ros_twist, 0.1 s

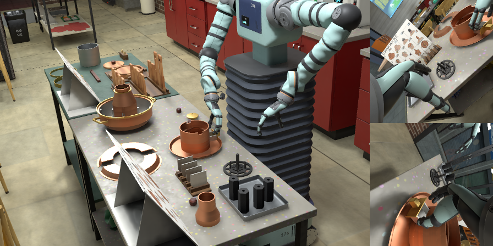R 344 141 816, 32 2 -95, 1 100 3, 51, tips 13 6 105, 18 69 105, 4 69 105. L 228 408 902, 0 0 -100, -100 0 0, 81, tips 13 10 103, 18 -89 104, 3 -89 105. Base. Camera 1069 1702 1687, -32 -84 -44, -92 39 -7

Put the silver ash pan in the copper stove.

right_twist: {linear: {x: -0.092, y: 0.001, z: 0.012}, angular: {x: 0.00, y: 0.00, z: 0.00}}
right_gripper: {position: 0.055}
right_thumb: {thumb_x: 0.000, thumb_y: 0.000, thumb_z: 0.000}
right_index: {index_x: 0.000, index_y: 0.000, index_z: 0.000}
right_middle: {middle_x: 0.000, middle_y: 0.000, middle_z: 0.000}
left_twist: {linear: {x: 0.000, y: 0.000, z: 0.000}, angular: {x: 0.00, y: 0.00, z: 0.00}}
left_gripper: {position: 0.081}
left_thumb: {thumb_x: 0.000, thumb_y: 0.000, thumb_z: 0.000}
left_index: {index_x: 0.000, index_y: 0.000, index_z: 0.000}
left_middle: {middle_x: 0.000, middle_y: 0.000, middle_z: 0.000}
cmd_vel: {linear: {x: 0.000, y: 0.000}, angular: {z: 0.00}}
